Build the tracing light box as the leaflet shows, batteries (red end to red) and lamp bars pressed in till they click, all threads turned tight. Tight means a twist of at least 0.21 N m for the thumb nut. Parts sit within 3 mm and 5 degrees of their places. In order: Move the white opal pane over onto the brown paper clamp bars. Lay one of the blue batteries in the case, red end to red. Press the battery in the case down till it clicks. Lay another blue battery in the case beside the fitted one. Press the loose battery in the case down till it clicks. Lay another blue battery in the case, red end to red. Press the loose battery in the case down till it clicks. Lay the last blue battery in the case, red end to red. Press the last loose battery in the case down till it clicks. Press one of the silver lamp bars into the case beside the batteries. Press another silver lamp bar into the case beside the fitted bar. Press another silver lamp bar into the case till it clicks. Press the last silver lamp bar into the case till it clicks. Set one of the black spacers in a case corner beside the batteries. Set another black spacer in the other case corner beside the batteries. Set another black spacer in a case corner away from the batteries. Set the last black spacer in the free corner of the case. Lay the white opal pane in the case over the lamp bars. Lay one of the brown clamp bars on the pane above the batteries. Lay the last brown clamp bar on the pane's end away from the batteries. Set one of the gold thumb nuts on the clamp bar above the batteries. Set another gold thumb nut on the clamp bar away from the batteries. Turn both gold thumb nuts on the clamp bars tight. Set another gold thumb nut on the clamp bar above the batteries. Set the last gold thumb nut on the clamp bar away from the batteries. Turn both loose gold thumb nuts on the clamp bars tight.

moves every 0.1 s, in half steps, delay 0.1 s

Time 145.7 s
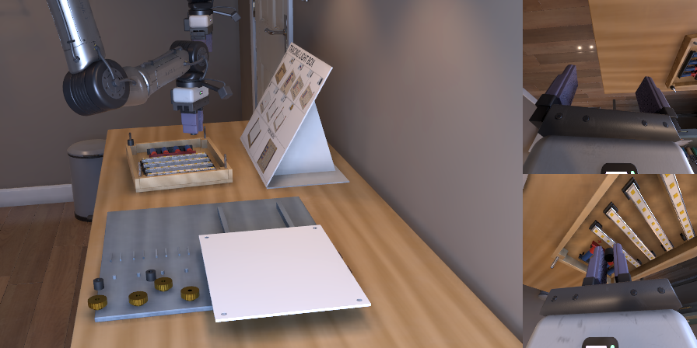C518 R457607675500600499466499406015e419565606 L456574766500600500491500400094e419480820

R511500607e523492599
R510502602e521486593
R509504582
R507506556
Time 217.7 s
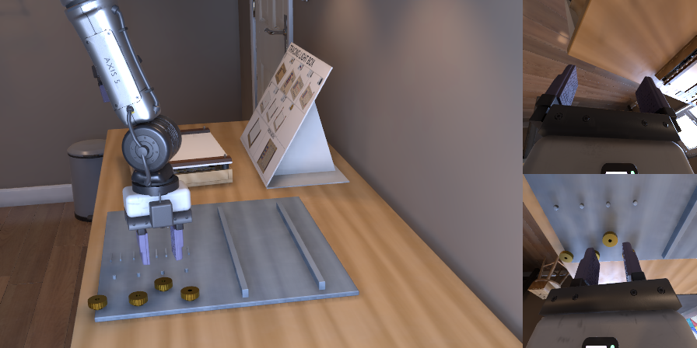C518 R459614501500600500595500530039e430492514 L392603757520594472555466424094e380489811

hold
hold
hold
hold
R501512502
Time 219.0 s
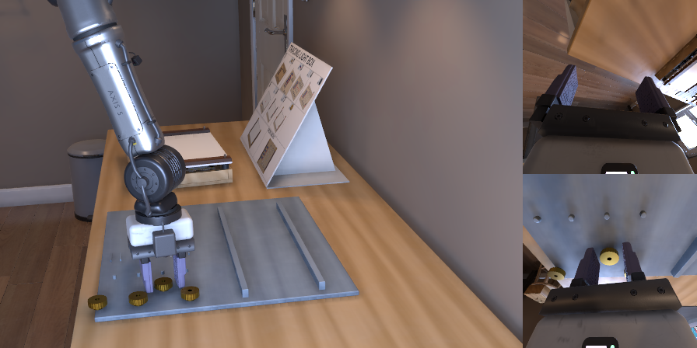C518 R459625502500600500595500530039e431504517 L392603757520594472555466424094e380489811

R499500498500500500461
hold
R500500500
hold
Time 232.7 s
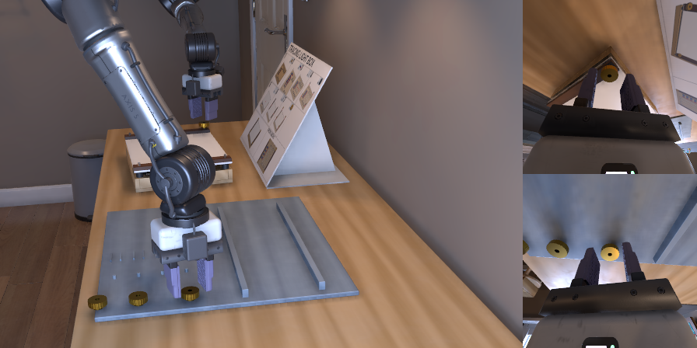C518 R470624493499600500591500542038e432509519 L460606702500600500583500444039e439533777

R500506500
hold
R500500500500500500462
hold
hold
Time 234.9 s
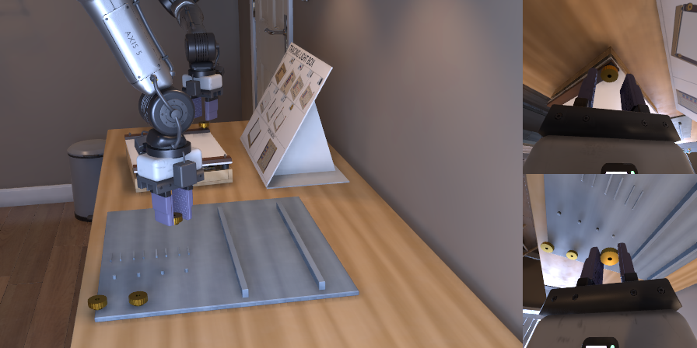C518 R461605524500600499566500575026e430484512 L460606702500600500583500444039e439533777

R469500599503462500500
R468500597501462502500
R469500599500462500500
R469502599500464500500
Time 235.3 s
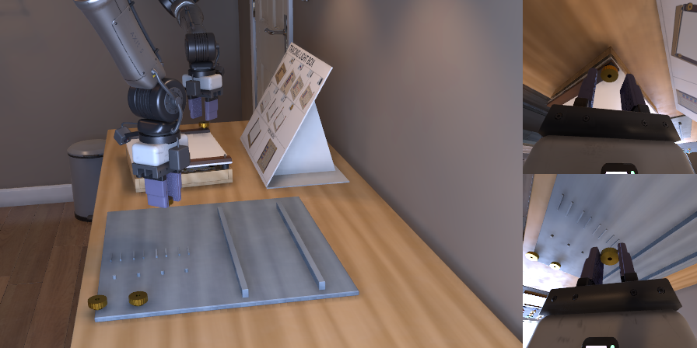C518 R455605543500600500546500589026e429487512 L460606702500600500583500444039e439533777

R469502596500464500500
R468502597500462500500
R469500599500462500500e504556515
R469500599500462500500
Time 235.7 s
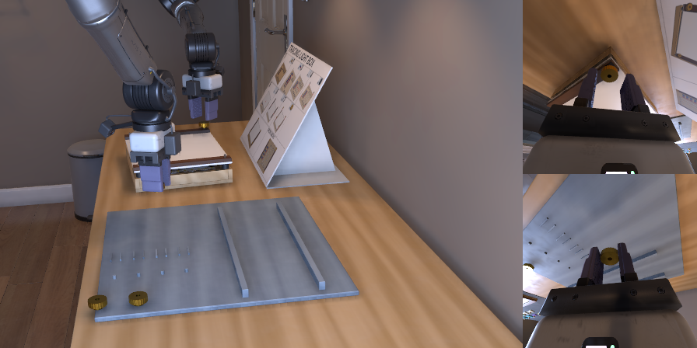C518 R447605566500600500517500599026e429499515 L460606702500600500583500444039e439533777

R471500598500462500500
R468502597501464502500
R468502597501464502500
R469500599500462500500
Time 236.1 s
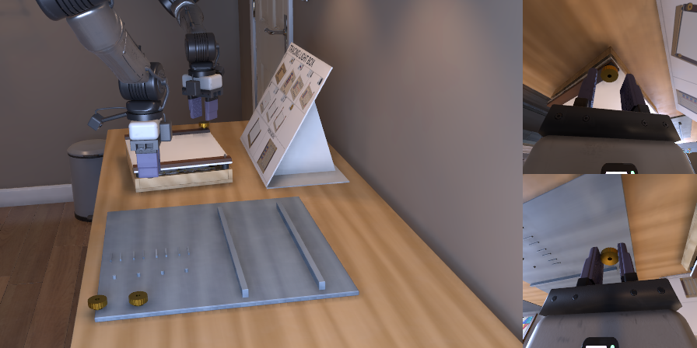C518 R441605587500600500489500599026e430515521 L460606702500600500583500444039e439533777

R469500599500462500500
R469502599500464500500
R468500597500464500500
R469500596500464500500
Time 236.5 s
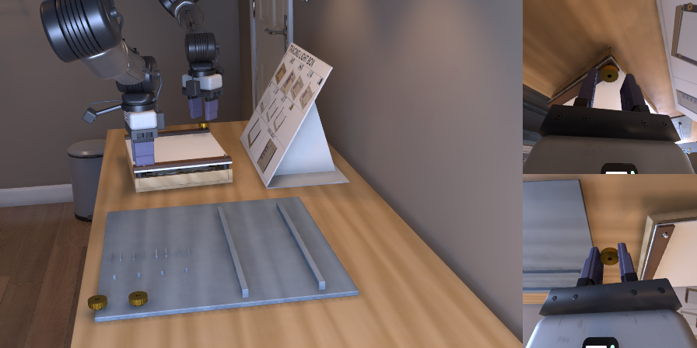C518 R435605608500600500463500593026e431533533 L460606702500600500583500444039e439533777

R474500582500468500500
R480500565500474500500
R487500536
R496500511501496502500
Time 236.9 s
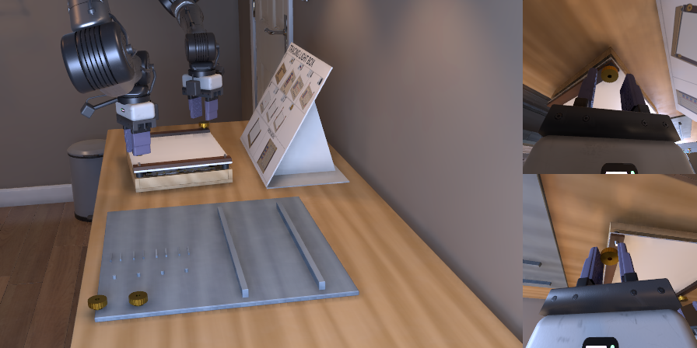C518 R430605623500600500445500583026e433542543 L460606703500600500583500444039e439533777

hold
R502500499
hold
hold
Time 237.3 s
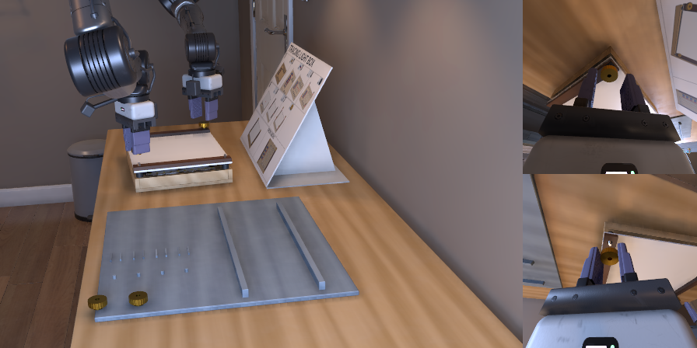C518 R430605624499600500443500582026e433543544 L460606702500600500583500444039e439533777

hold
R500516500 L500512500
R500530500 L498524501
R498530501 L497528500
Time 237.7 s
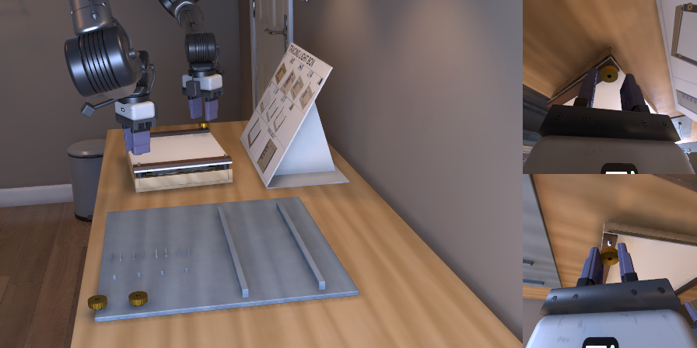C518 R430607624499600500443500582026e433544545 L460608703500600500583500445039e438534776

R500520500 L500524500
R500512500 L501514502
hold
R500508500499500498500
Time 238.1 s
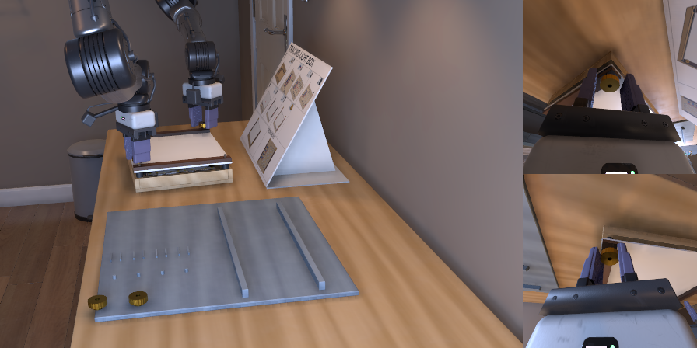C518 R430610624499600500443499582026e432544545 L460612703500600500583500444039e438535775

L500500500500500500461
hold
hold
hold
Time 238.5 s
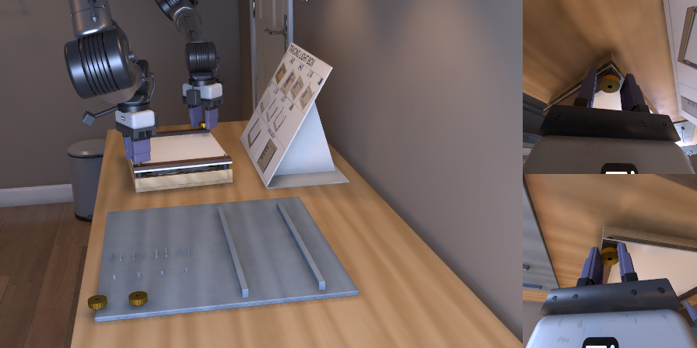C518 R430610625500600500443500582026e432545545 L460612702500600500583500444034e438535775

hold
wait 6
R502504499
R502500496
hold
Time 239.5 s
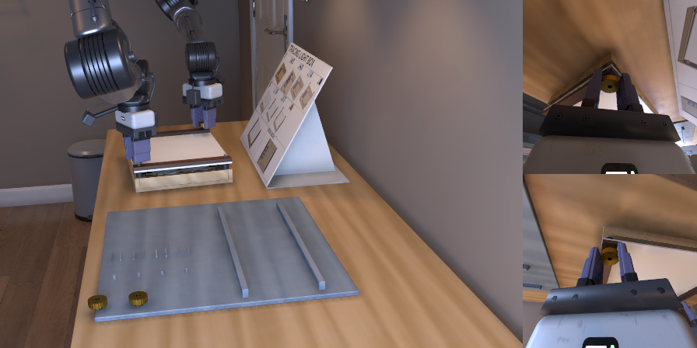C518 R430610625500600500443500582026e432544545 L460612703500600500583500444027e438535775

R502502499
hold
hold
hold
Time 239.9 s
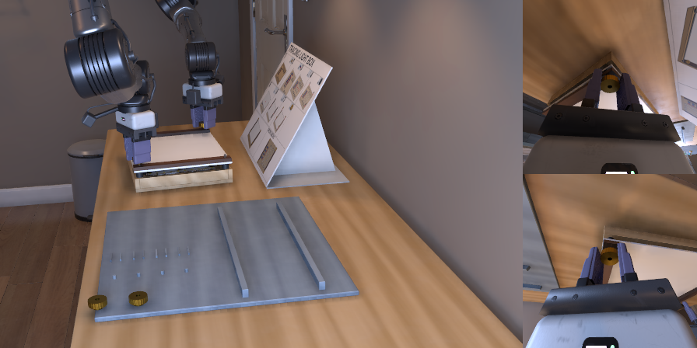C518 R430611624500600500443500582026e433544545 L460612703500600500583500444027e438535775

R498500501
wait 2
R500500500
R500502500
hold
R500504500
hold
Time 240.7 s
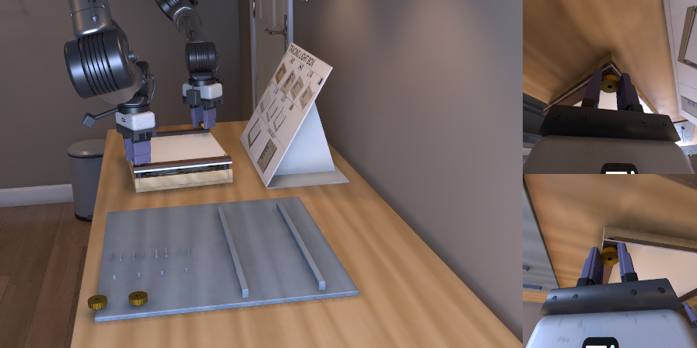C518 R430611624500600500443500582026e432544545 L460612702500600500583500444027e438535775

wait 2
R500502500500542500500 L500500500500542500500e523484500
R500502500500586500500 L500500500500584500500
R500502500500604500500 L500500500500602500500e547464495
R500502500500606500500 L500500500500602500500
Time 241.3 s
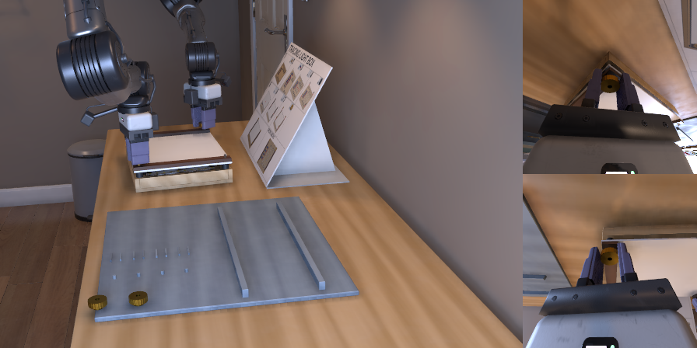C518 R430611624500600500479500598026e425546545 L460612702500600500556500417027e444530774

R500502500500606500500 L500500500500602500500
R500502500500608500500 L500500500500604500500e547464488
R500502500500606500500 L500500500500602500500
R500502500500606500500e423510516 L500500500500602500500e548460480
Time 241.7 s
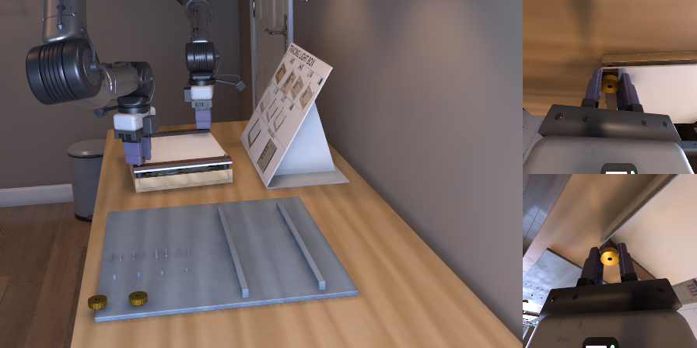C518 R430611624500600500554500584026e412548546 L460612702500600500484500401027e454523772

R500502500500606500500 L500498500500602500500
R500502500500608500500 L500498500500602500500e522480490
R500502500500606500500 L500498500500602500500e504496499
R500502500500606500500 L500498500500602500500e498500501
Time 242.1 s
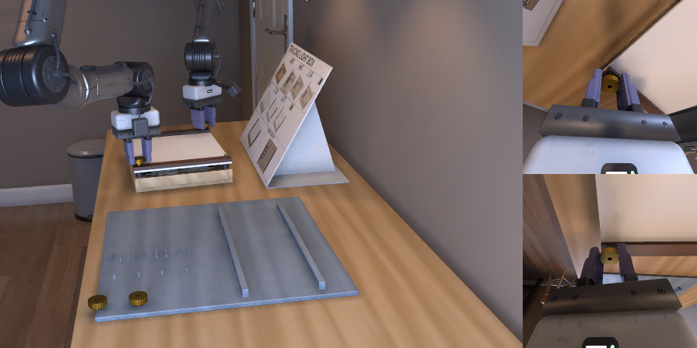C518 R430611624500600500595500532026e399550550 L460612703500600500427500432027e459518769

R500502500500606500500 L500498500500602500500e497502502
R500500500500606500500 L500498500500604500500e498500501
R500500500500606500500 L500498500500604500500e498500501
R500500500500606500500 L500498500500602500500e503496500
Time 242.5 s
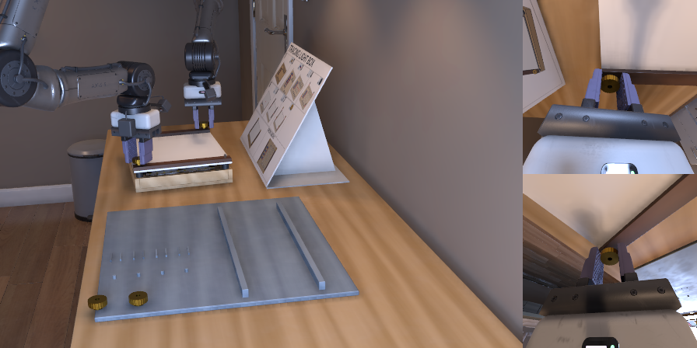C518 R430611624500600500585500448026e378551563 L460612703500600500400500509027e459519769

R500500500500606500500 L500498500500602500500e501498502
R500500500500606500500 L500498500500604500500e501498502
R500500500500606500500 L500498500500604500500e500498503
R500500500500606500500 L500498500500604500500e497500502
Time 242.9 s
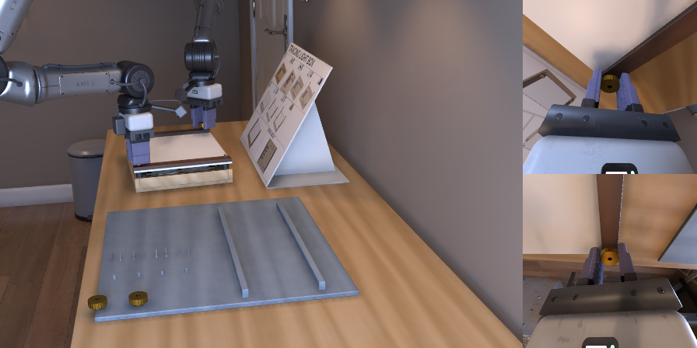C518 R430611624500600500524500403026e362550582 L460612703500600500434500575027e459518769

R500500500500604500500 L500498500500602500500e498500501
R500500500500604500500 L500498500500602500500e506494498
R498500501500606500500e468484605 L500498500500602500500e504496499
R498500501500606500500e485488561 L500498500500602500500e503496500
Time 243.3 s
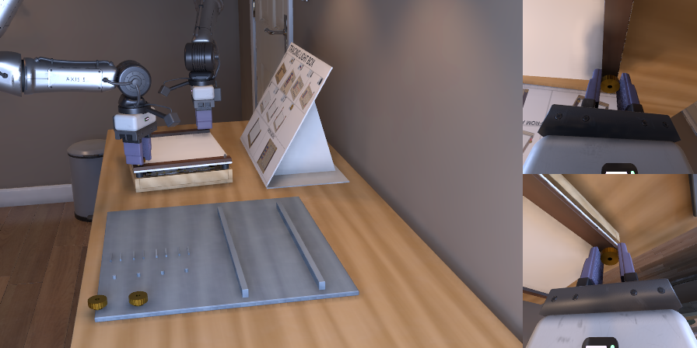C518 R430611624500600500449500414026e352547605 L460612702500600500503500600027e460518769

R498500501500606500500e495496522 L500498500500604500500e501498502
R498500501500604500500e502500499 L500498500500604500500e498500501
R498500501500606500500e501500502 L500498500500604500500e512488493
R500500500500598500510e502500499 L500498500500596500510
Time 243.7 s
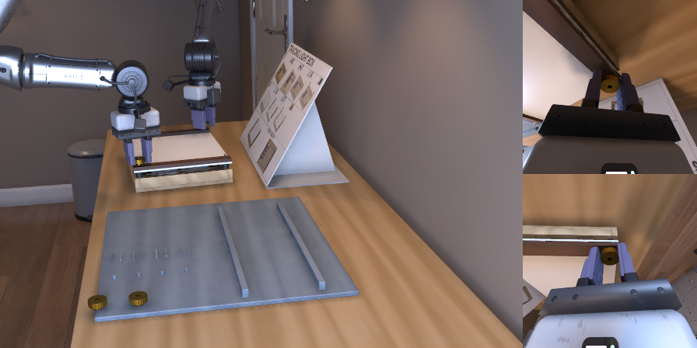C518 R430611624500600500406500465026e352546608 L460612702500600500563500577027e460518769

R500500500500562500500e502502496 L500498500500560500509
R500500500500522500500 L500498500500522500500
hold
hold
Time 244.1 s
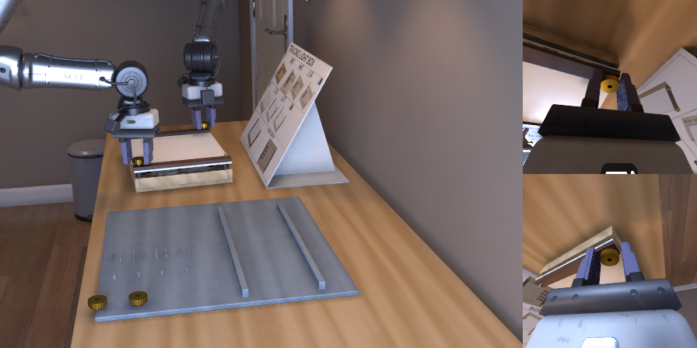C518 R429611624500600500401500512036e352546607 L460612702500600500591500541031e464514766

hold
R501500502500498500500 L498500501500498500500
R501502502500484500500 L498500501500484500500
R500504500500466500500 L500500500500466500500
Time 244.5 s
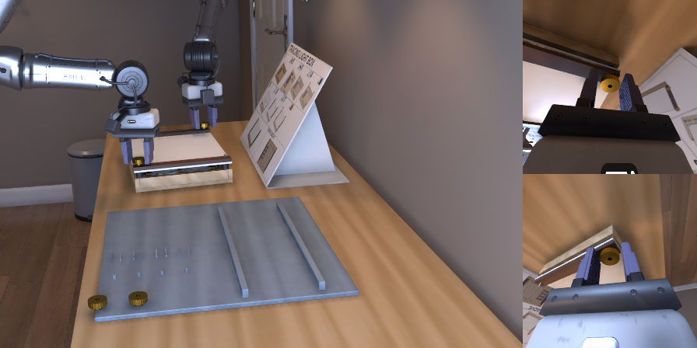C518 R430611624500600500400500507036e352547606 L460612703500600500589500545036e463515767

R500504500500434500500e522514418 L500500500500436500500
R500502500500404500500 L500500500500408500500
R500500497500390500500 L500502500500394500500
R500500500500390500500e564514385 L500502500500392500500
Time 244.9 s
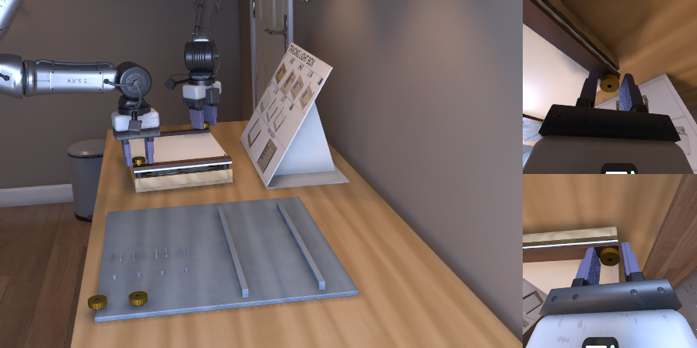C518 R430612624500600500410500457036e356549592 L460612703500600500556500583036e458519770

R500500500500390500500 L500500500500392500500
R500500500500390500500 L500500500500394500500
R500500500501390502500 L500500500500394500500
R500500500501390502500 L500500500500394500500
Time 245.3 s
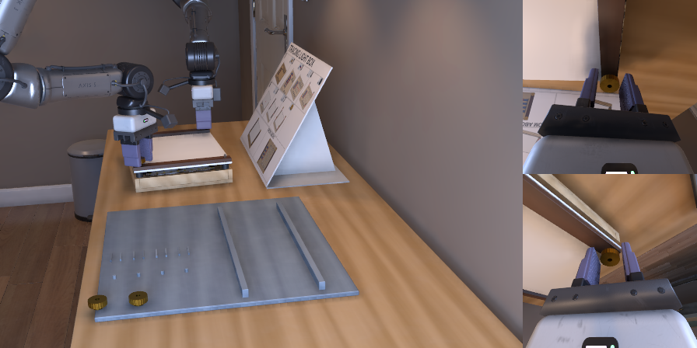C518 R430612624501600500470500405036e371551569 L460612703500600500481500598036e447528774

R502500499500390500500 L500500500500392500500
R500500500500390500500e595494439 L500500500500392500500
R500500500500390500500 L500500500500392500500
R503500500500390500500 L502500499500392500500
